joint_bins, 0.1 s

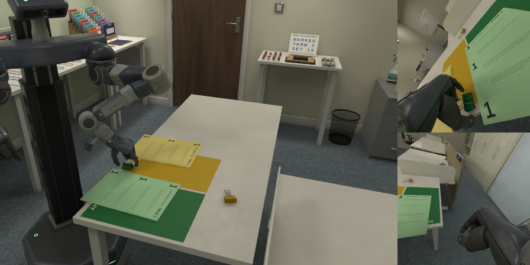R joints 77 80 -61 122 83 -80 49, 419 -219 983, 0 35 -94, 100 0 0, 0, tips 15 37 124, 16 57 125, 7 44 75, -10 40 66, -21 39 60. L joints 15 93 -119 115 68 -103 144, 355 158 781, -14 20 -97, -70 -71 -5, 40, tips 15 -9 124, 15 -84 125, 6 -44 74, -10 -41 66, -21 -39 60. Torso joints 469. Base. Camera 1388 -310 1490, -69 56 -45, 62 78 3

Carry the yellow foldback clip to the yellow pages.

128 128 128 128 128 128 128 0 128 128 128 128 128 128 128 128 128 128 128 128 128 128 128 127 139 131 131 138 130 127 106 128 128 128 128 128 128 128 128 128 128 128 128 128 128 128 129 128 128 128
